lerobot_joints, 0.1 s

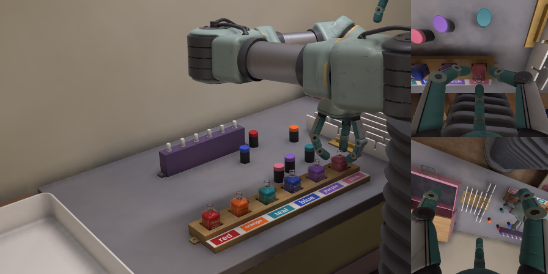R joints 108 32 -80 106 -117 131 121, 433 -131 299, 0 0 -100, 0 100 0, 142, tips 0 -82 147, 71 41 147, -71 41 147. L joints 86 25 -96 117 -129 103 11, 408 68 57, 0 0 -100, 66 -75 0, 39, tips 0 28 146, 25 -14 146, -23 -13 146. Torso joints 308. Base. Camera -531 749 616, 85 -34 -41, -40 -91 -6
{"right_j1.pos": 108.4, "right_j2.pos": 32.2, "right_j3.pos": -79.8, "right_j4.pos": 106.5, "right_j5.pos": -116.6, "right_j6.pos": 131.1, "right_j7.pos": 120.7, "right_grip.pos": 100, "right_thumb_x.pos": 0.0, "right_thumb_y.pos": -81.8, "right_thumb_z.pos": 146.7, "right_index_x.pos": 70.7, "right_index_y.pos": 40.8, "right_index_z.pos": 146.7, "right_middle_x.pos": -70.7, "right_middle_y.pos": 40.8, "right_middle_z.pos": 146.7, "left_j1.pos": 85.7, "left_j2.pos": 25.4, "left_j3.pos": -95.8, "left_j4.pos": 116.8, "left_j5.pos": -129.2, "left_j6.pos": 102.5, "left_j7.pos": 11.4, "left_grip.pos": 28, "left_thumb_x.pos": 0.0, "left_thumb_y.pos": 27.9, "left_thumb_z.pos": 145.9, "left_index_x.pos": 24.9, "left_index_y.pos": -14.0, "left_index_z.pos": 145.9, "left_middle_x.pos": -23.1, "left_middle_y.pos": -13.4, "left_middle_z.pos": 145.7, "t1.pos": 307.9, "forward.pos": 0.0, "left.pos": 0.0, "turn_left.pos": 0.0}

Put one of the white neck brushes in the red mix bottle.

{"right_j1.pos": 108.4, "right_j2.pos": 32.2, "right_j3.pos": -79.8, "right_j4.pos": 106.5, "right_j5.pos": -116.6, "right_j6.pos": 131.1, "right_j7.pos": 120.7, "right_grip.pos": 100, "right_thumb_x.pos": 0.0, "right_thumb_y.pos": -81.8, "right_thumb_z.pos": 146.7, "right_index_x.pos": 70.7, "right_index_y.pos": 40.8, "right_index_z.pos": 146.8, "right_middle_x.pos": -70.7, "right_middle_y.pos": 40.8, "right_middle_z.pos": 146.8, "left_j1.pos": 87.6, "left_j2.pos": 25.4, "left_j3.pos": -94.7, "left_j4.pos": 117.2, "left_j5.pos": -127.4, "left_j6.pos": 103.8, "left_j7.pos": 10.9, "left_grip.pos": 32, "left_thumb_x.pos": 0.0, "left_thumb_y.pos": 29.9, "left_thumb_z.pos": 146.1, "left_index_x.pos": 26.9, "left_index_y.pos": -15.5, "left_index_z.pos": 146.2, "left_middle_x.pos": -26.1, "left_middle_y.pos": -15.1, "left_middle_z.pos": 146.0, "t1.pos": 307.9, "forward.pos": 0.0, "left.pos": 0.0, "turn_left.pos": 0.0}
